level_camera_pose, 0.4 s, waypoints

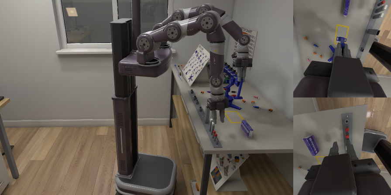R 369 614 1037, 13 99 -6, -99 13 -10, 29. L 548 474 1264, 1 98 -20, -100 0 -2, 9. Base. Camera 725, 0 42 91, 100 1 0
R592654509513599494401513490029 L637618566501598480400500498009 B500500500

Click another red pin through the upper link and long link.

R589661501500600500400500495029 L637618566501598480400500498000
